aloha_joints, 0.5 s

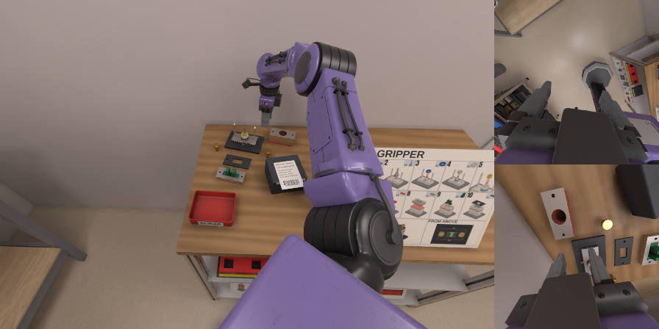R joints 126 46 -10 55 2 -72 139, 489 -648 118, 0 0 -100, -42 91 0, 45. L joints 170 -8 -42 82 53 -118 1, 403 427 509, 0 0 -100, 0 -100 0, 94. Torso joints 807. Base. Head -50 49. Camera 100 -60 670, 41 -50 -76, -77 -64 0
[2.963, -0.146, -0.727, 1.423, 0.926, -2.065, 0.012, 1.00, 2.194, 0.811, -0.175, 0.957, 0.030, -1.253, 2.426, 0.47, 0.807, 0.000, 0.000, 0.000, -0.878, 0.864]

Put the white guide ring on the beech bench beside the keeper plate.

[2.965, -0.149, -0.726, 1.425, 0.927, -2.066, 0.013, 1.00, 2.132, 0.664, -0.094, 0.919, 0.094, -1.313, 2.572, 0.47, 0.807, 0.000, 0.000, 0.000, -0.875, 0.864]
